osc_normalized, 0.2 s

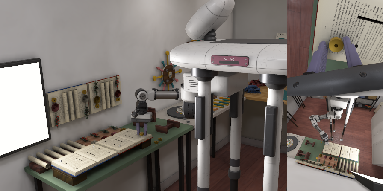R 631 -62 85, 1 4 -100, 90 44 3, 31. Base. Camera -456 1153 723, 64 -73 -25, -76 -65 -5

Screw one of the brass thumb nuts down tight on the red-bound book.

[0.006, 0.005, 0.004, -0.034, -0.008, 0.712, 0.44, 0.000, 0.000, 0.000]
